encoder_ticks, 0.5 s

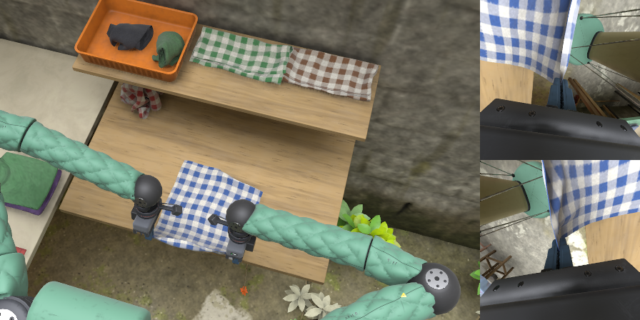R joints 98 54 -107 138 100 -81 -9, 456 -177 138, -26 0 -96, 96 0 -26, 2. L joints 104 41 -114 137 102 -72 0, 453 93 138, -26 0 -97, -97 -1 26, 2. Torso joints 654. Base. Camera -19 -317 1705, 45 12 -89, 28 -96 1
3159,2663,827,3623,3180,1123,1950,2,3234,2514,756,3601,3211,1228,2043,2,654,0,0,2048

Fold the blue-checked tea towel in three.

3176,2663,842,3608,3189,1112,1937,5,3259,2516,763,3584,3233,1217,2022,1,652,0,0,2048
